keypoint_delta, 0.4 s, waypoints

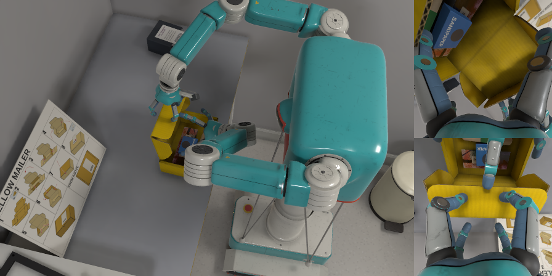R -114 1260 870, -13 99 2, -84 -10 -53, 72, tips 0 -43 123, 45 0 123, 0 43 123, -42 0 123. L -33 1352 840, -84 44 32, -36 0 -93, 126, tips 0 94 109, 92 0 110, 0 -92 110, -88 0 114. Base. Camera 2283, 1 86 51, 100 -2 0

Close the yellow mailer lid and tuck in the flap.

R499507501503501503495500498t500500500i497500500m500500500r499500500 L501461472498509531530506516t500483512i488500509m500516511r513500508 B500500500
